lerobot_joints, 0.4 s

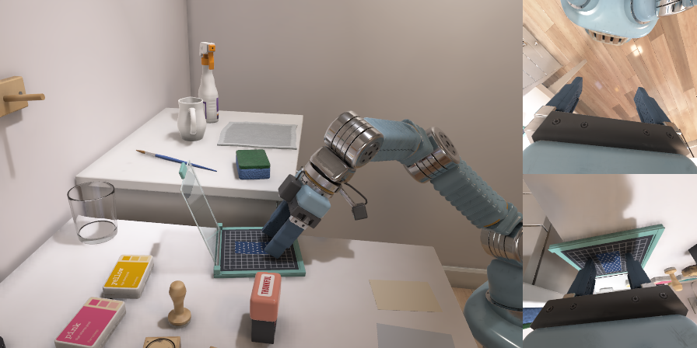R joints 22 37 48 53 -71 80 44, 683 -382 776, 46 -31 -83, 56 83 0, 54. L joints -61 12 -10 71 -11 113 48, 310 32 905, 0 0 -100, 0 100 0, 94. Torso joints 193. Camera 1093 100 1179, -57 -72 -40, -79 61 2
{"right_j1.pos": 21.5, "right_j2.pos": 36.5, "right_j3.pos": 48.4, "right_j4.pos": 52.7, "right_j5.pos": -70.5, "right_j6.pos": 80.0, "right_j7.pos": 44.2, "right_grip.pos": 57, "left_j1.pos": -60.9, "left_j2.pos": 11.6, "left_j3.pos": -9.9, "left_j4.pos": 70.8, "left_j5.pos": -11.5, "left_j6.pos": 113.2, "left_j7.pos": 47.9, "left_grip.pos": 100, "t1.pos": 193.4}

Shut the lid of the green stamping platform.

{"right_j1.pos": 21.6, "right_j2.pos": 35.9, "right_j3.pos": 48.4, "right_j4.pos": 53.4, "right_j5.pos": -70.7, "right_j6.pos": 79.3, "right_j7.pos": 44.7, "right_grip.pos": 57, "left_j1.pos": -60.9, "left_j2.pos": 11.6, "left_j3.pos": -9.9, "left_j4.pos": 70.8, "left_j5.pos": -11.5, "left_j6.pos": 113.2, "left_j7.pos": 47.9, "left_grip.pos": 100, "t1.pos": 193.5}
